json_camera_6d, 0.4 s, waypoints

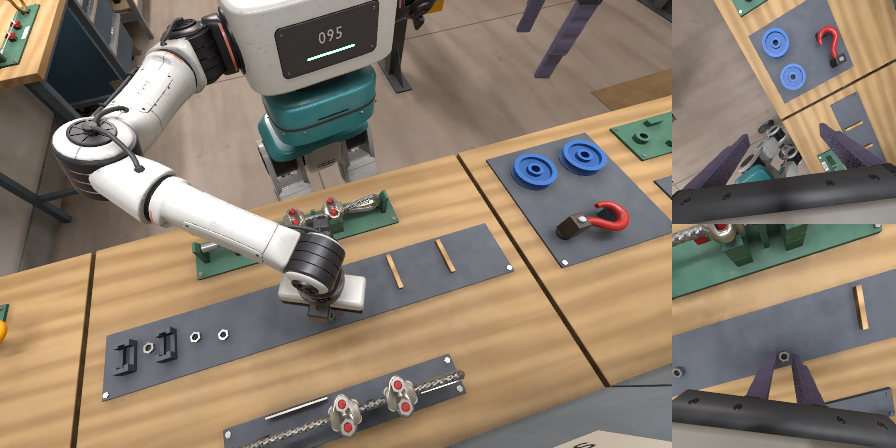R -14 173 603, 5 48 87, 99 10 -11, 30. L 361 -323 554, 4 48 88, -6 88 -48, 128. Base. Camera 646, -5 -48 -87
{"right": {"position": [-0.014, 0.173, 0.603], "rotation": [0.141, -0.870, 0.472, 0.989, 0.102, -0.107], "gripper": 0.030}, "left": {"position": [0.361, -0.323, 0.554], "rotation": [0.997, 0.034, -0.069, -0.063, 0.876, -0.479], "gripper": 0.128}, "base": [0.000, 0.000, 0.000]}

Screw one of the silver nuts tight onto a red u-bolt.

{"right": {"position": [-0.013, 0.182, 0.620], "rotation": [0.192, -0.864, 0.466, 0.980, 0.147, -0.132], "gripper": 0.030}, "left": {"position": [0.361, -0.323, 0.554], "rotation": [0.996, 0.042, -0.079, -0.075, 0.877, -0.475], "gripper": 0.128}, "base": [0.000, 0.000, 0.000]}
